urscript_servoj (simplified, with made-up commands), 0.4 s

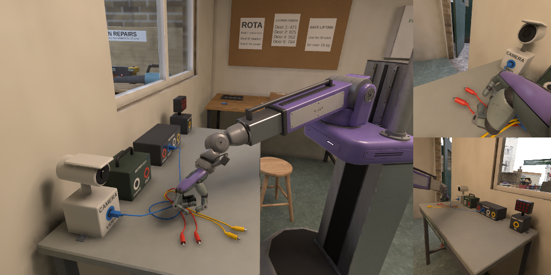R joints -18 77 109 28 -39 -1, 688 299 45, -9 44 -89, 98 21 0, 5, tips 18 31 104, 18 65 105, 6 36 87, -9 32 78, -19 32 70. Torso joints 674. Base. Camera 733 864 514, -13 -92 -37, -99 13 3
servoj([-0.3102, 1.3415, 0.109, 0.4902, -0.6733, -0.0217])
rq_move(242)
set_thumb([0.018, 0.031, 0.104])
set_index([0.018, 0.065, 0.105])
set_middle([0.006, 0.036, 0.087])
set_ring([-0.009, 0.032, 0.078])
set_little([-0.019, 0.032, 0.070])
set_torso([0.674])
set_base([0.000, 0.000, 0.0000])

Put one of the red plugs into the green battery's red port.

servoj([-0.3144, 1.3381, 0.111, 0.4961, -0.6644, -0.0159])
rq_move(243)
set_thumb([0.018, 0.030, 0.104])
set_index([0.017, 0.065, 0.105])
set_ring([-0.009, 0.032, 0.077])
set_little([-0.017, 0.032, 0.070])
set_base([0.000, 0.000, 0.0001])
